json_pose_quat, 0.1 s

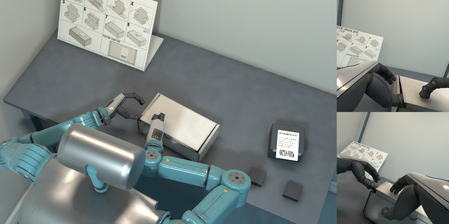R 473 80 894, 39 44 -81, 90 2 44, 48, tips 15 17 124, 21 78 125, 4 81 124. L 519 156 896, 44 -75 -50, -90 -39 -20, 40, tips 16 -19 124, 21 -74 125, 4 -74 126. Base. Camera -263 -436 2454, 45 27 -85, 50 -87 -1
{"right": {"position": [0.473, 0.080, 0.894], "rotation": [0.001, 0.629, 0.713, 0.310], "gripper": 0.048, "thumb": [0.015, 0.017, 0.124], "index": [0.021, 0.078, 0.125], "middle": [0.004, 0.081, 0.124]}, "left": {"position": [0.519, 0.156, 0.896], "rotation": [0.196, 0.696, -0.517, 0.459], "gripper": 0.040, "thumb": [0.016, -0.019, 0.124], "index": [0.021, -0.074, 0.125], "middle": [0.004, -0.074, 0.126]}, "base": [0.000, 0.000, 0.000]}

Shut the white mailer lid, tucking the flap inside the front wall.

{"right": {"position": [0.471, 0.080, 0.874], "rotation": [-0.004, 0.632, 0.715, 0.300], "gripper": 0.033, "middle": [0.004, 0.071, 0.124]}, "left": {"position": [0.519, 0.163, 0.894], "rotation": [0.190, 0.698, -0.522, 0.453], "gripper": 0.049, "thumb": [-0.005, -0.010, 0.122], "middle": [0.004, -0.075, 0.125]}}
